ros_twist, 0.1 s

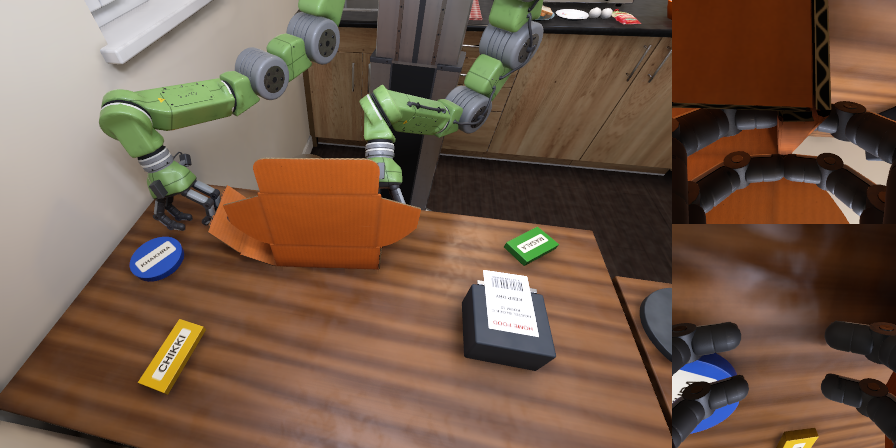R 618 -334 51, 12 31 -94, -34 91 25, 46, tips 19 -31 131, 18 31 130, -18 31 130, -18 -31 131. L 520 59 68, 71 22 -67, -30 95 -1, 5, tips 18 12 130, 18 -9 129, -18 -5 127, -18 6 128. Base. Camera 945 148 597, -59 -26 -76, -35 93 -4

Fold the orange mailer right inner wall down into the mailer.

right_twist: {linear: {x: -0.037, y: 0.129, z: 0.128}, angular: {x: 0.00, y: 0.00, z: 0.00}}
right_gripper: {position: 0.046}
right_thumb: {thumb_x: 0.000, thumb_y: 0.000, thumb_z: 0.000}
right_index: {index_x: 0.000, index_y: 0.000, index_z: 0.000}
right_middle: {middle_x: 0.000, middle_y: 0.000, middle_z: 0.000}
right_ring: {ring_x: 0.000, ring_y: 0.000, ring_z: 0.000}
left_twist: {linear: {x: 0.000, y: 0.000, z: 0.000}, angular: {x: 0.00, y: 0.00, z: 0.00}}
left_gripper: {position: 0.000}
left_thumb: {thumb_x: 0.000, thumb_y: 0.000, thumb_z: 0.000}
left_index: {index_x: 0.000, index_y: 0.000, index_z: 0.000}
left_middle: {middle_x: 0.000, middle_y: 0.000, middle_z: 0.000}
left_ring: {ring_x: 0.000, ring_y: 0.000, ring_z: 0.000}
cmd_vel: {linear: {x: 0.000, y: 0.000}, angular: {z: 0.00}}
